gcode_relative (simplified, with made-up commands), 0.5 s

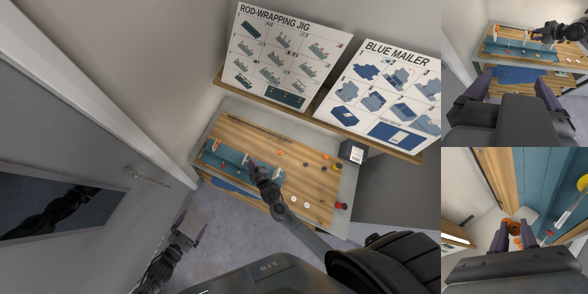R 378 -248 125, 85 -3 -53, -46 45 -77, 27. L 201 104 201, 60 -68 -42, -75 -66 0, 94. Base. Camera 213 -17 957, 34 -11 -93, -31 -95 0

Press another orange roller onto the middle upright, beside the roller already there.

T1 G91 G1 X-11.6 Y0.4 Z6.4 A0.0 B0.0 C0.0 S16.6
